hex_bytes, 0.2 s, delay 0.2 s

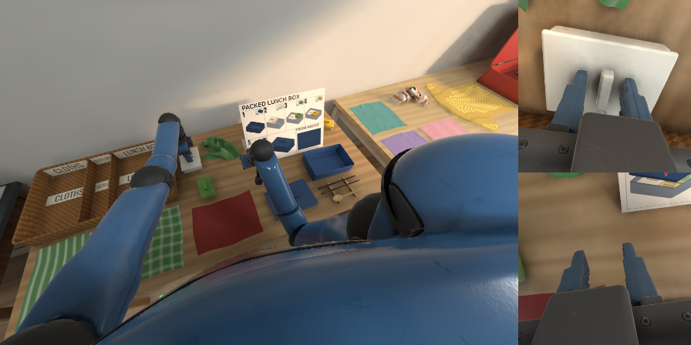R -42 632 428, -22 90 38, 93 7 37, 39. L -355 703 525, 0 100 0, 34 0 -94, 39. Base. Camera 1511, 0 85 52, 100 0 0

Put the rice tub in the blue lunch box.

80080080080080080095C800800800800800800FFF800800800
